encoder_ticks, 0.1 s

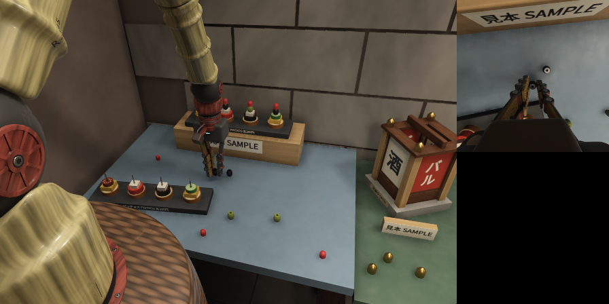R joints -8 49 35 69 0 26 7, 656 83 42, 1 0 -100, 1 -100 0, 17. Torso joints 416. Base. Camera -76 -282 685, 75 32 -58, 36 -93 -5
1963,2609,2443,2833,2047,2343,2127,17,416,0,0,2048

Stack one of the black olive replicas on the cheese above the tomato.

1933,2548,2456,2884,2045,2341,2158,15,416,0,0,2048
